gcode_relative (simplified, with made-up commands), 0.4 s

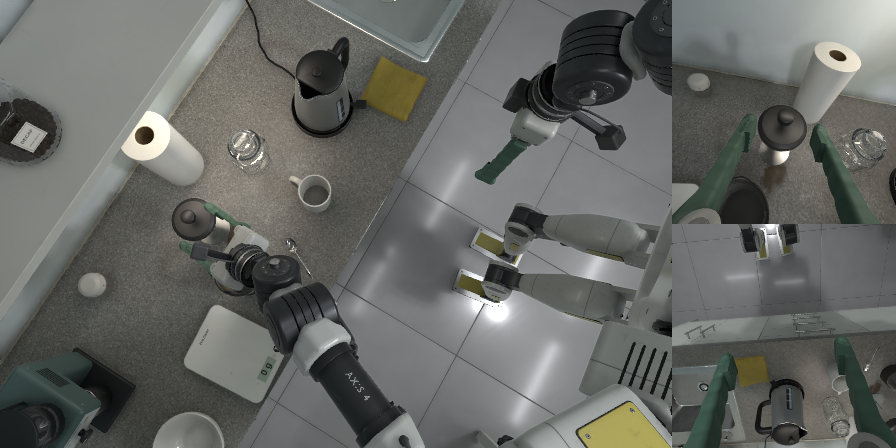R 433 19 348, 0 0 -100, 0 100 0, 124. L 857 371 220, 80 -9 -59, -9 -100 3, 71. Camera 579 352 1012, 6 -13 -99, -90 -43 0

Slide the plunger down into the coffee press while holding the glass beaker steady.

T2 G91 G1 X3.4 Y-1.3 Z-3.2 A1.0 B-0.6 C-1.0 S70.5
